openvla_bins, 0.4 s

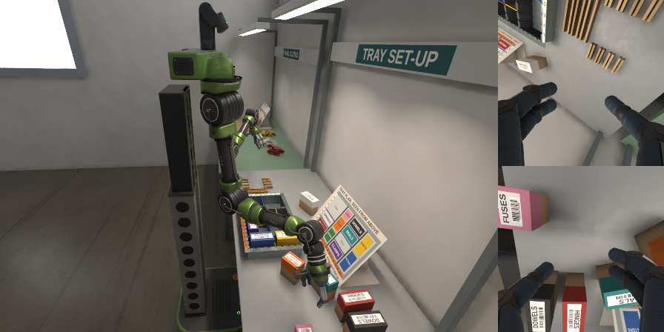R 228 449 867, 1 87 49, -30 -46 84, 67, tips 0 -43 145, 12 42 147, -12 42 146. L 83 -140 1746, 37 93 4, -30 8 95, 59, tips 0 39 145, 12 -38 147, -12 -38 146. Base. Camera 1791, 2 -89 -45

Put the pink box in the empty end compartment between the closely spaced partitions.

101 161 72 122 156 147 137 128 128 128 128 128 128 128 128 128 128 128 128 128 128 128 121 128 128 128 128 128 128 128 128 128 128 128 128
